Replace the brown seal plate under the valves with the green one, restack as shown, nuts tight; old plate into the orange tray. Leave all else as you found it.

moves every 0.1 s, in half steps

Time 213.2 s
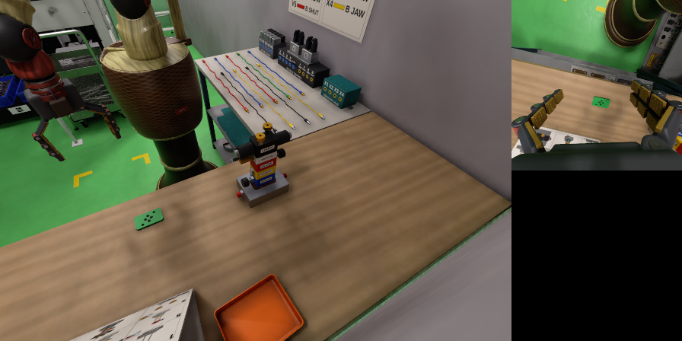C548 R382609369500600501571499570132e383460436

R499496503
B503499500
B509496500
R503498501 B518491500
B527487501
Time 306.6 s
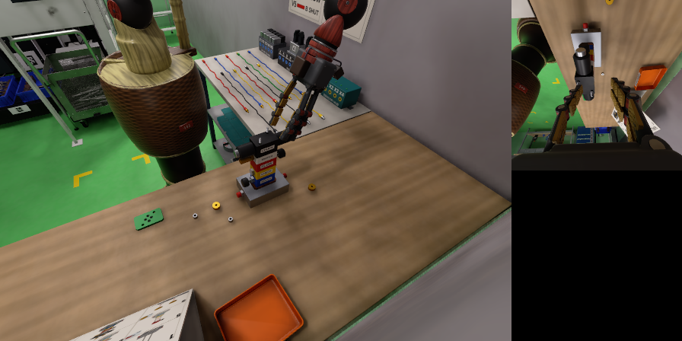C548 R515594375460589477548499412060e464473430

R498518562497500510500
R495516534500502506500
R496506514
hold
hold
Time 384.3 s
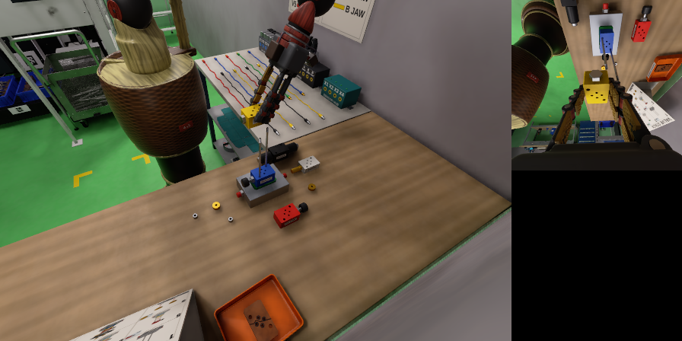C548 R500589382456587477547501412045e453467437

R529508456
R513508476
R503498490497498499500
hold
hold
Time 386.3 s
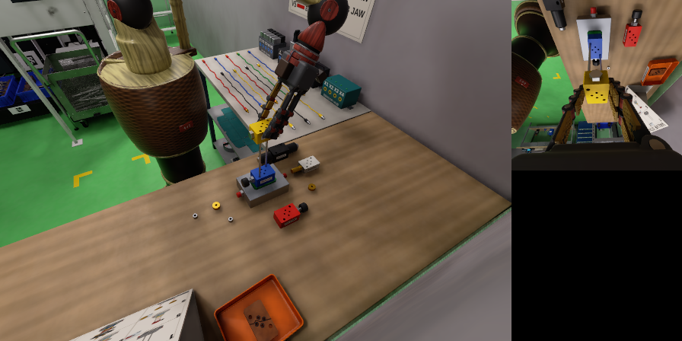C548 R504597376456587476548500412045e459474433

R498578501
R498592501
R498598501
R498596501
R496582501
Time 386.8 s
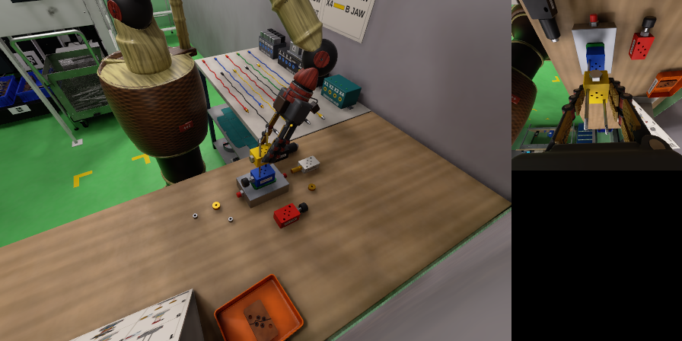C548 R504621376456586476548500412045e468487428

R496568501500500500516
R496546501
R496526501
R498504501
hold
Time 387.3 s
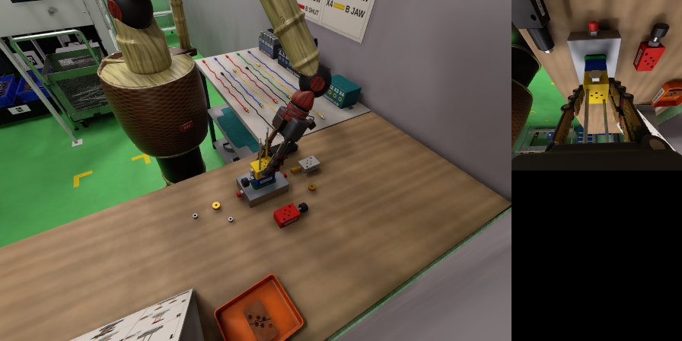C548 R504633376456586476548500412051e472494426

hold
hold
hold
hold
hold
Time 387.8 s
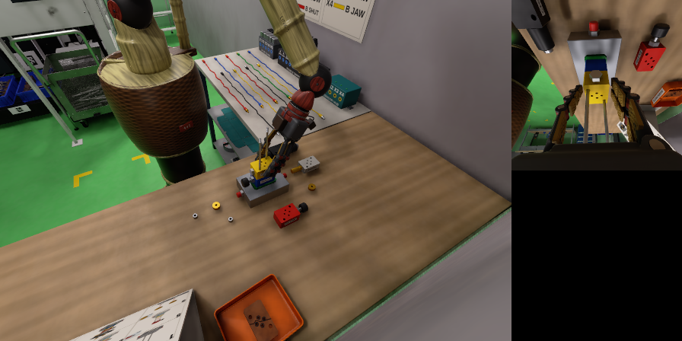C548 R504633376456586476548500412061e472495426

R511480509
R527462518
R547442526
R550438529
R550450515
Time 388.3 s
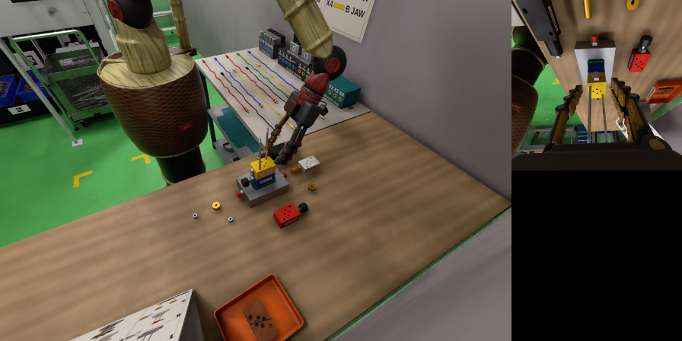C548 R514622381456586476548500412061e473491430

R543468496
R539490461
R538504434
R525524415
R511540411
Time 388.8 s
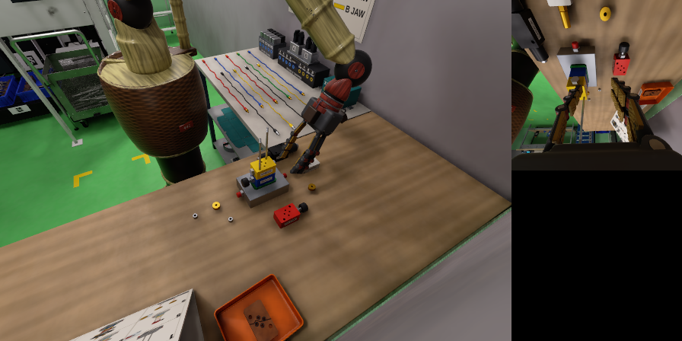C548 R524623368455586477548501412061e478499425

R498554416
R493566424
R493572432
R494574439497500499500
R496562451
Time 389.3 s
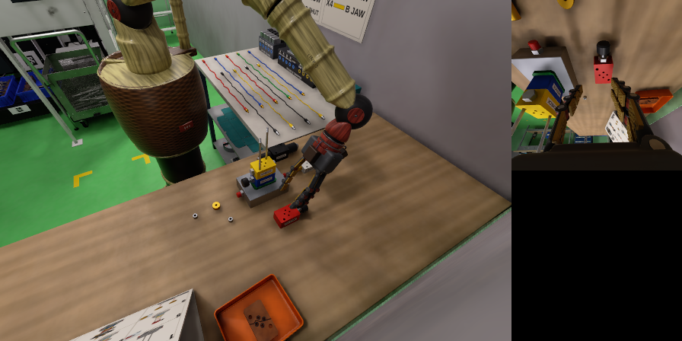C548 R524641350455586477547501412061e482517413

R494546466
R496524482
R497506492
R497498499
hold
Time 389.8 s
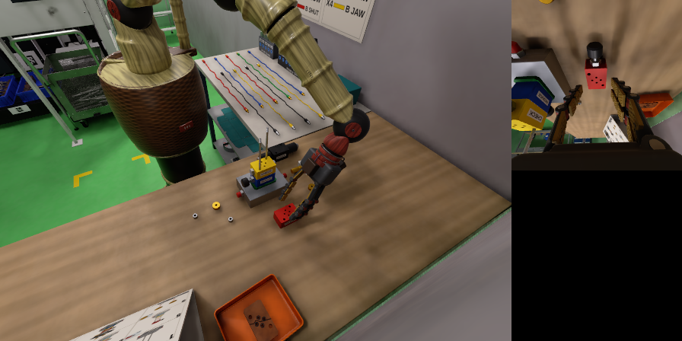C548 R523646347455586476547500412061e482523410

hold
hold
R498518501
R496538501499500498473
R496552501
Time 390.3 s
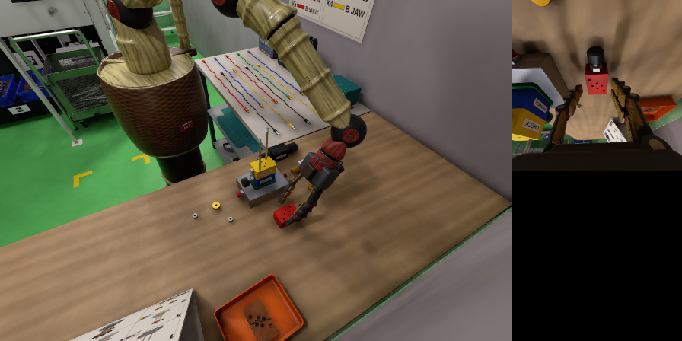C548 R523651347456586476547500412061e483526409

R497544499
R497528499
R496508501
hold
hold
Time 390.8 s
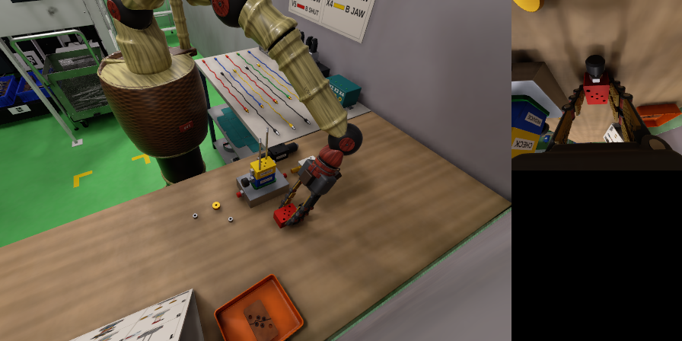C548 R523657347456587476548500412046e483531409

hold
hold
hold
hold
R496472501
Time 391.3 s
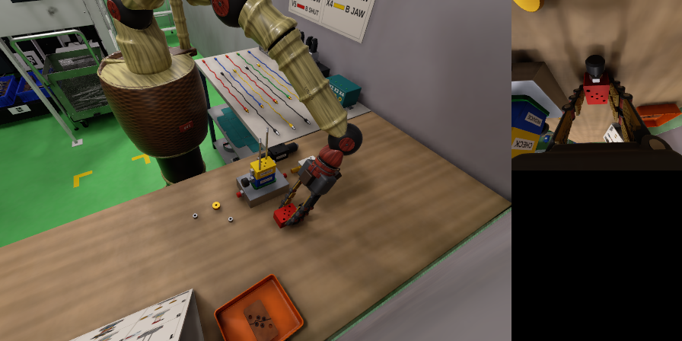C548 R523656347456587476548500412045e483531409

R496448501
R499412498
R500386500
R497376503
R494378508
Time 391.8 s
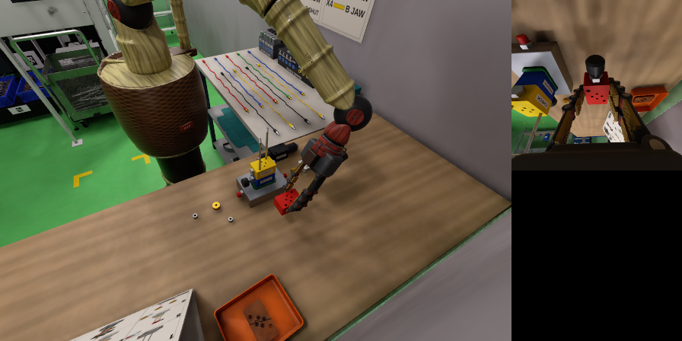C548 R523635347457587476548499412045e480516411

R491382511
R490382514
R488382519
R481384526
R477386531
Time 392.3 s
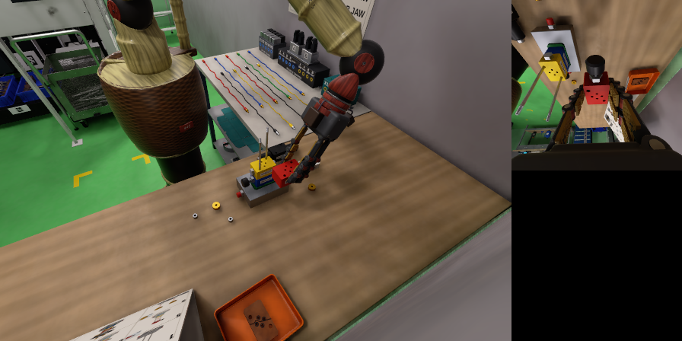C548 R520609352457587476548499412045e473495417

R471390538501500502500
R464402549
R457416559
R452444574500500500500
R450468581
